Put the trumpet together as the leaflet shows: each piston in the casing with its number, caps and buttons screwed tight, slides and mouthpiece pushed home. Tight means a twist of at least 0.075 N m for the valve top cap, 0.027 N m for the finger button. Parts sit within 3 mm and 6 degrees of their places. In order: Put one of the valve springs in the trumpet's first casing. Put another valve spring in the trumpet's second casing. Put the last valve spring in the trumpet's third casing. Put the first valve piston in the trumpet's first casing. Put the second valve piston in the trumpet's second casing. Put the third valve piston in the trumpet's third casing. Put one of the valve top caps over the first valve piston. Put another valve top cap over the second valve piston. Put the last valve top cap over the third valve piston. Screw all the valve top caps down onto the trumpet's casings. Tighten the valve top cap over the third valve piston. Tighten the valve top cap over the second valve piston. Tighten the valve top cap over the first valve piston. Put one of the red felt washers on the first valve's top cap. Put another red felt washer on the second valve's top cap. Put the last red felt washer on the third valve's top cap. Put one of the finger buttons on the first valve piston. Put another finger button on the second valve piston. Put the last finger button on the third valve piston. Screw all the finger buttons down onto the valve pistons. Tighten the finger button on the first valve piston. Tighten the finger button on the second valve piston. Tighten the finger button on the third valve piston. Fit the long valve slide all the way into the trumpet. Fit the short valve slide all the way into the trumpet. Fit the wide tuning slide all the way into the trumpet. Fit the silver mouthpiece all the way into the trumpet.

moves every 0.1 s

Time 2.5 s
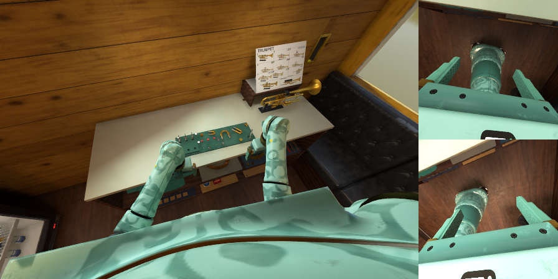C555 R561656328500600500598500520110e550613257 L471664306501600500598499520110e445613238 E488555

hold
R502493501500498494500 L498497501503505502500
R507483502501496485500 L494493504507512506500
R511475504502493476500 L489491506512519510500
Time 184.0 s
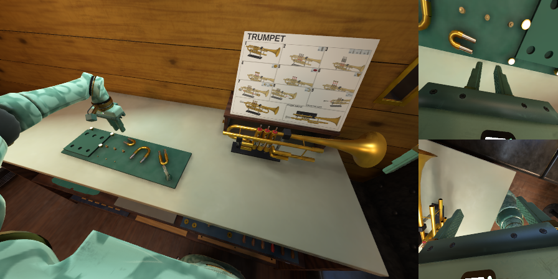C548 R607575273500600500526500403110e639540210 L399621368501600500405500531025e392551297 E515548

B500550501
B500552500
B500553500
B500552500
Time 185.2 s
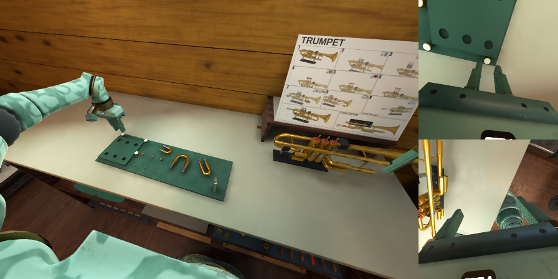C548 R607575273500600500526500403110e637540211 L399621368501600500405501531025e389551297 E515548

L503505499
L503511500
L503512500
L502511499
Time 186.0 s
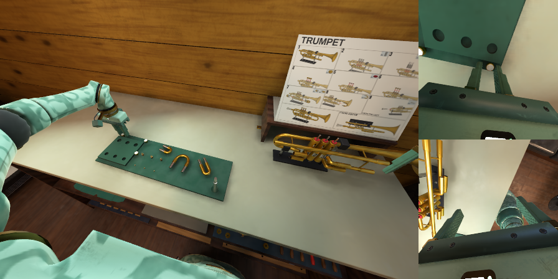C548 R607575273500600500526500403110e637540210 L400629368501600500405501531025e391554298 E515548

hold
hold
hold
L500498499
L503490499500501500494
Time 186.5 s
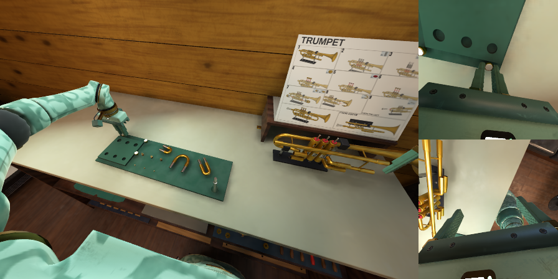C548 R607575273500600500526500403110e637540210 L400628368501600500405501531015e391554298 E515548

L510480498500502500504
L528476493500505500500
L546476489500509500500
L556477486500512500500
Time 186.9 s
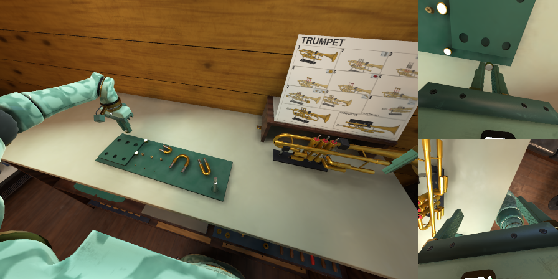C548 R607575273500600500526500403110e638540210 L412619366500600501408500538015e389550297 E515548

L560477486499512500500
L561477486499512500500
L560477486499512500500
L560477485499512500500
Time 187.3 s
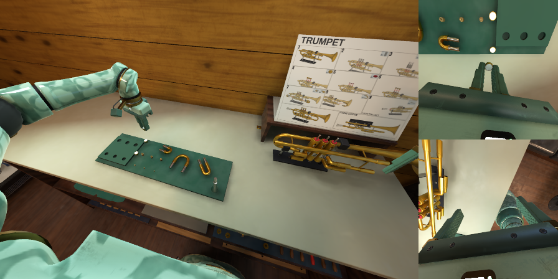C548 R607575273500600500526500403110e637540210 L437609359500600501416499554015e393546301 E515548

L560476485499512499500
L560476486500512499500
L560477486500512500500
L560477486499512500500
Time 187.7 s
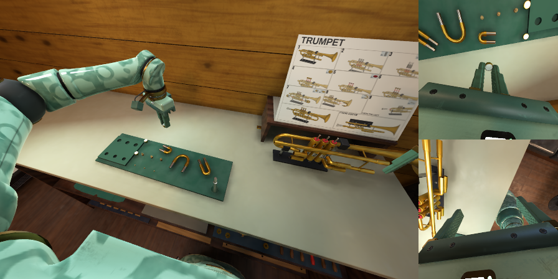C548 R607575273500600500526500403110e637540210 L459600354500600501426500567015e404543308 E515548

L560476486499512500500
L560476486500512500500
L559477486500512499500
L559476486500512499500
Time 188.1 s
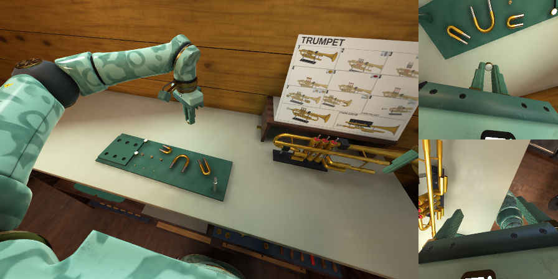C548 R607575273500600500526500403110e637540210 L488589347500600500441500581015e422537316 E515548

L558476486500512500500
L559476487500512500500
L559477486500511499500
L559477486500511499500
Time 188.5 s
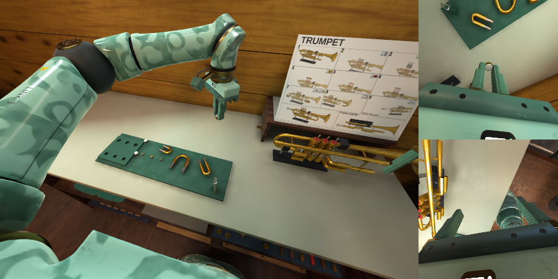C548 R607575273500600500526500403110e637540210 L514579340499600499456500590015e445530318 E515548

L559476486500512499500
L559476487501512499500
L555478487501511499500
L542488490501509499500
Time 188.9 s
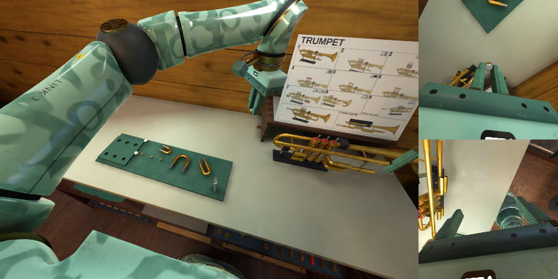C548 R607575273500600500526500403110e637540210 L539569334499600499472500596015e470523311 E515548

L527497494501506499500
L512501498
L503500500
hold
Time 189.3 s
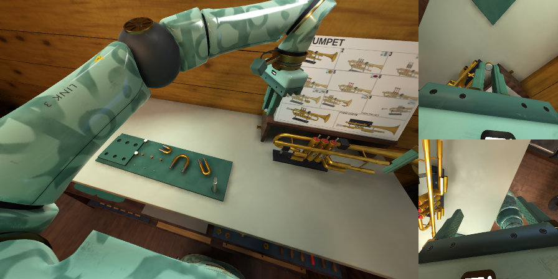C548 R607575273500600500526500403110e637540210 L546569332500600500477500597015e478522308 E515548

hold
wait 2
L499500500
L498500500
hold
